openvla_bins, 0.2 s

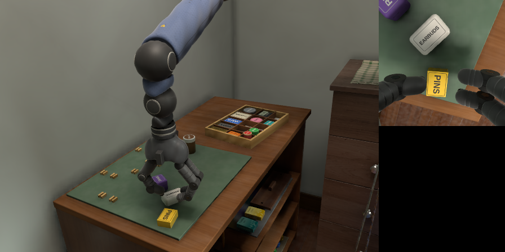R -46 182 894, 8 91 41, 95 5 -30, 38, tips 0 -32 158, 15 29 160, -15 29 160. Camera 597, -7 -91 -40

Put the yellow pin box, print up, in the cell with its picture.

119 142 119 128 132 129 64 128 128 128 128 128 128 128 128 128
